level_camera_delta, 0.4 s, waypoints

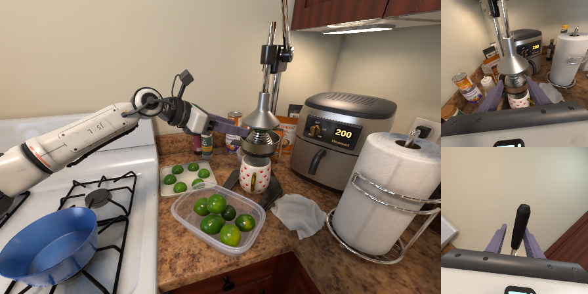R 78 -163 441, -42 -15 89, 76 -60 26, 45. L 50 207 500, 82 39 42, 45 0 -89, 64. Base. Head 0 29. Camera 1379, 0 48 88, 100 0 0

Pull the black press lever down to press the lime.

R471560461509497465499 L499500500500500500500 B500500500
